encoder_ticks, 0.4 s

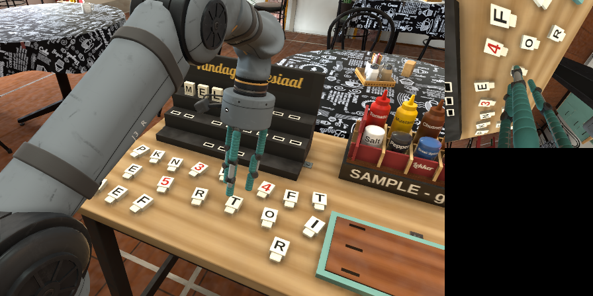R joints 10 -5 56 62 -28 91 -2, 621 -63 57, -25 1 -97, -48 -87 11, 44. Torso joints 712. Base. Camera 153 -252 511, 74 35 -58, 43 -90 1
2161,1987,2684,2752,1733,3085,2026,44,712,0,0,2048

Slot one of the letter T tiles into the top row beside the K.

2150,1999,2776,2613,1665,3219,1969,44,712,0,0,2048
